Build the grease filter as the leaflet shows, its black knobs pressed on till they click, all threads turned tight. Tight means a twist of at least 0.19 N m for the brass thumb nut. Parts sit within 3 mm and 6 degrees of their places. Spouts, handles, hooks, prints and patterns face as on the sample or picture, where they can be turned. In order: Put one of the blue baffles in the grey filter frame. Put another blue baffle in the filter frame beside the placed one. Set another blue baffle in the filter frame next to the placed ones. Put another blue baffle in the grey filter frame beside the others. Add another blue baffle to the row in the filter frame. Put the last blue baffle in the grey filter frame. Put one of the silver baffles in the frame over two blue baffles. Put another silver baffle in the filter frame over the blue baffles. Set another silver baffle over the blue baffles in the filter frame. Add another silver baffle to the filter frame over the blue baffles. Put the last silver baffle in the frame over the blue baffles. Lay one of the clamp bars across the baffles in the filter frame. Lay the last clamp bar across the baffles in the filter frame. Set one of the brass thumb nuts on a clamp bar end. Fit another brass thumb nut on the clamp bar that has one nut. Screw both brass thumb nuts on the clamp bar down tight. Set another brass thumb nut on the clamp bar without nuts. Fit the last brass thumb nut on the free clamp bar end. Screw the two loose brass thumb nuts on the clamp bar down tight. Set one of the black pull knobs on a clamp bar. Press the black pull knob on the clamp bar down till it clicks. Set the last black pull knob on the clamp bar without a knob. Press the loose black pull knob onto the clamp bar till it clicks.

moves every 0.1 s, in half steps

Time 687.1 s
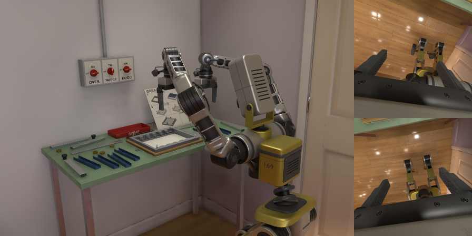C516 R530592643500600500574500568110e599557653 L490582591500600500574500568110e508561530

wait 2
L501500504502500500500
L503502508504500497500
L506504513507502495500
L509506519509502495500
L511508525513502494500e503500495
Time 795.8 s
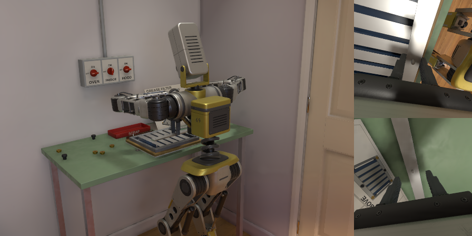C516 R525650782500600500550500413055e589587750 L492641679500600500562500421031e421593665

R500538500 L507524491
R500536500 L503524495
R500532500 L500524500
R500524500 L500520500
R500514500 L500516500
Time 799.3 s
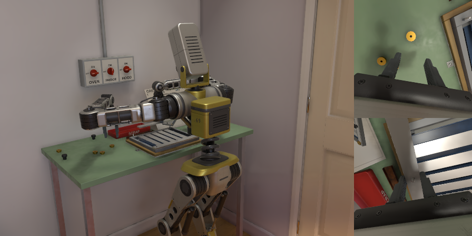C516 R465639728500600500560500420030e533580751 L401642676500598519600500503052e400593594

R447496453 L385500499508466501500
R470498474 L385498499508466503500
L385498499506466503500
L385500499506468503500
L385500499506468503500e494496527
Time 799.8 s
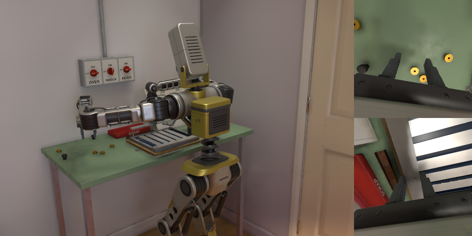C516 R458638722499600500561501421030e526579748 L370642676492597524594499533052e400594595

L383500500507466505500
R500498500 L383500500507466505500
L387508499507466505500
L391518499505468505500
L407528500505474505500
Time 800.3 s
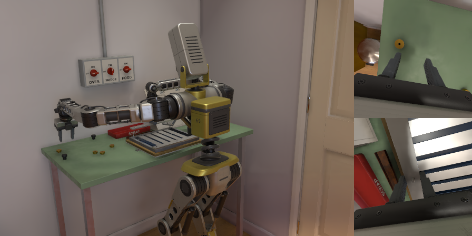C516 R458638722499600500561501421030e526579748 L339644675481595525580500560052e398594607

L430532501503480506500
L460522501503488504500
L486508504
hold
hold
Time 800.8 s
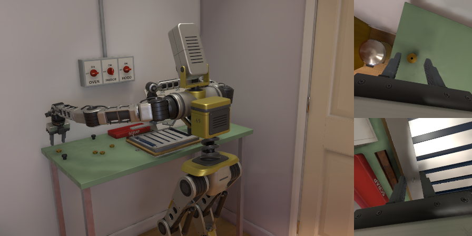C516 R458638722499600500561501421030e526579748 L330649674477594525573500568052e399596616

hold
hold
R495514507 L500522500
R490528514 L500542500
R488530514 L500548500
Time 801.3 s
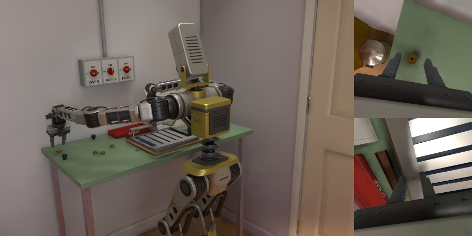C516 R457640723499600500561501421030e525581748 L330651675477594525574500568052e399598616

R491524509 L500538500
R495524505 L502528500
R498526502 L500520500
R500524500
R500518500
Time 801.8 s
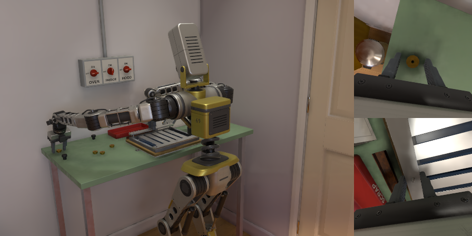C516 R456648725499600500561500421030e524585748 L330660675477594525574500568052e399601617

R500514500
R500512500
R500512500 L500500500
R500512500
hold
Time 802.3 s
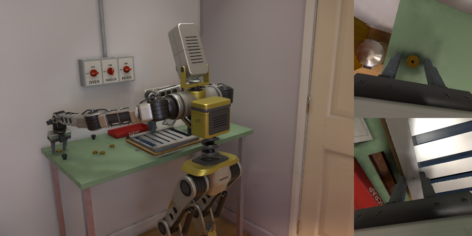C516 R456652725499600500561500421030e524587748 L330660675477594525574500568052e399601617

hold
R500502500500500500511 L500500500500500500460
L500500500500500500460
L500500500500500500460
L500500500500500500474
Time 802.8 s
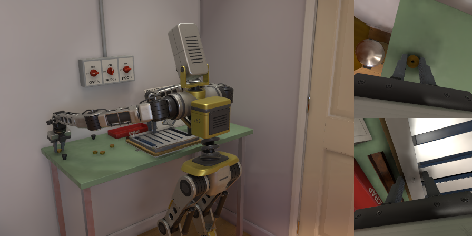C516 R456652725499600500561500421041e524587748 L330660675477594525574500568026e399601617

R500496500 L500496500
R500478500 L500470500
R504460501 L504440501e494470489
R528454514 L521420509e493462479
R555460531 L543418518e494466471
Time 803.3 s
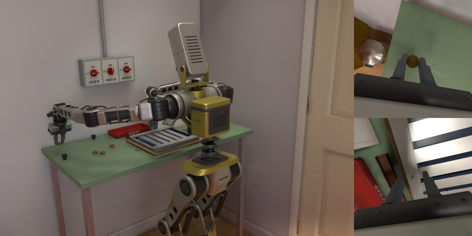C516 R459645727499600500561501421041e526583749 L332647676477594525574500568026e399596614

R575476544 L569442531e496478468
R585492547 L590470542
R590500550 L601492547
R590500550 L603496547
R590500550 L601496547500500498500
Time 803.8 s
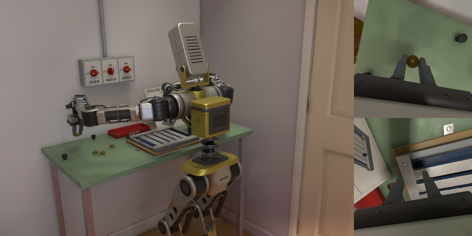C516 R480642738499600500561501421041e550582756 L354641686476594525574501568026e398594607

R590500550 L601496547
R590500552 L601496549e499492520
R590500550e595500489 L601496549
R590502550500500498500e591502484 L601496549
R588500551e586504478 L601496547
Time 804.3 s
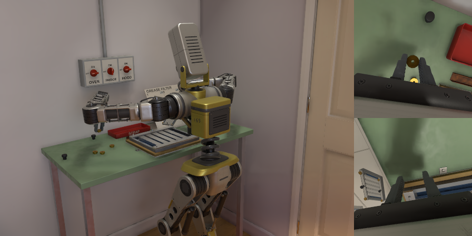C516 R506643753499600500561500421041e576583754 L384640700477594525573500568026e398593613

R588500551 L601496547
R590500550 L601496547
R588500551 L601496547
R585500549 L601496547
R574500542 L601496547
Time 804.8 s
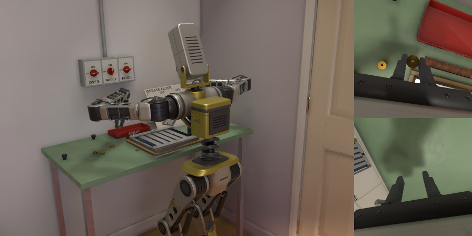C516 R529643767500600500561500421041e597586746 L411639713477594525573500568026e400593629

R559500534 L601496547e525496577
R533500520 L601494547e529488577
L599496547
L599496547
L601496547
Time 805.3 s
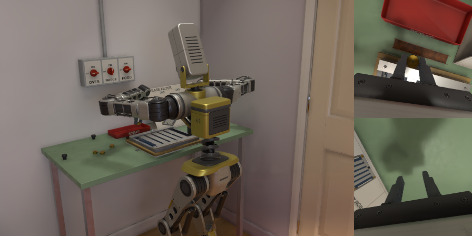C516 R535643770500600500561500421041e602587743 L435638724477594525573500568026e409592650

L601496547
L601496547
L601494547e568490571
L601494547
L601496545
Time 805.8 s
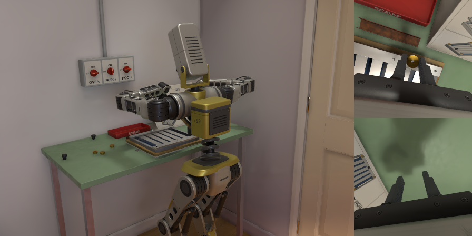C516 R535643770500600500561500421041e602587743 L462636737477594525573500568026e426591670

L597498543
L584498539
L569498533
L539500519
L513500506
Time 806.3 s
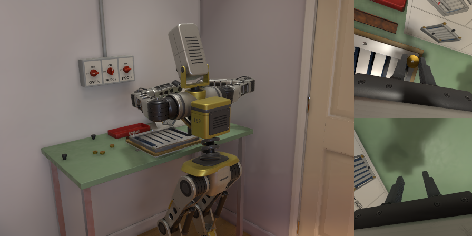C516 R535643770500600500561500421041e602587743 L482636746477594525573500568026e444591680

hold
hold
L500522500
L500544500e498514498
L500546500e497518496
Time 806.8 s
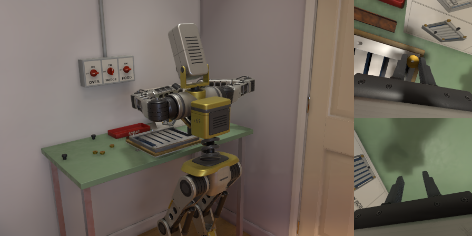C516 R535643770500600500561500421041e602587743 L481642746477594525574500568026e444593680

L500532500e500518498
L500524498e500512500
L500518500
L500514500
L500512500
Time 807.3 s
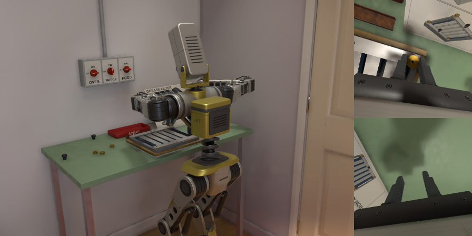C516 R535643770500600500561500421041e602587743 L482648746477594525573500568026e444596680

L500508500
hold
hold
L500504500500500500511
hold
hold
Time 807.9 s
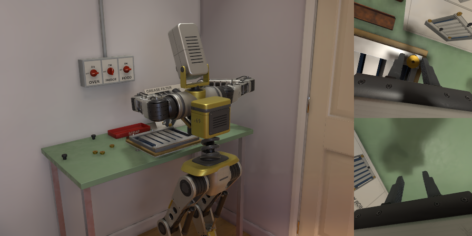C516 R535643770500600500561500421041e602587743 L481648746477594525574500568037e444596680

L500498500
L500486500
L500468500
L482462486498496498500
L449476465495488495500
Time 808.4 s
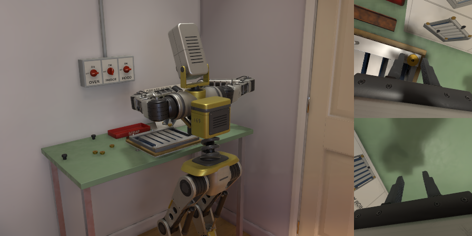C516 R535643770500600500561500421041e602587743 L481644745477594525573500568037e443594680

L422490446493480493514
L411498437493478493500e419506450
L411500435493478491500e420500444
L408502434493478491500
L408502434493478491500
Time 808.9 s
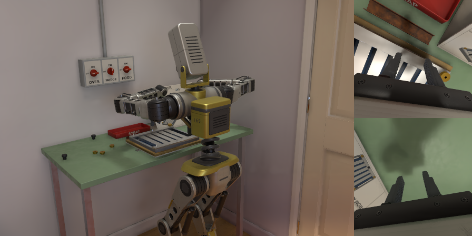C516 R535643770500600500561500421041e602587743 L460642731480597516560499580051e422595666

L408502434493476491500
L411500435493476491500
L411500435493478491500
L411500435495478491500
L409502438495478491500e459498419
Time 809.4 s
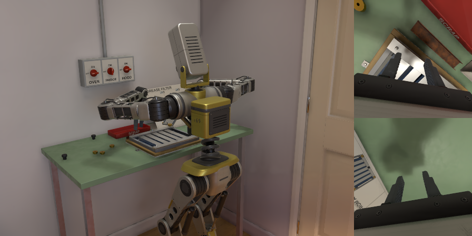C516 R535643770500600500561500421041e602587743 L434642711487599506540500592051e407598645

L411502437494478489500e465496418
L411500437496478488500e470498415
L411506437497478490500e477500418
L413516437497478490500
L424528444497480490500
